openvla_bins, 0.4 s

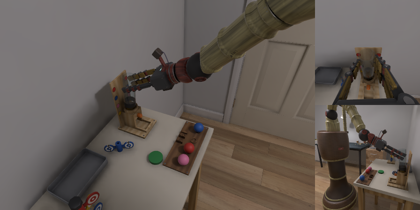R -99 -75 775, -81 13 57, 38 -63 68, 46. Camera 667, -7 -75 -66

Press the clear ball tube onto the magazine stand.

128 134 134 130 130 131 65
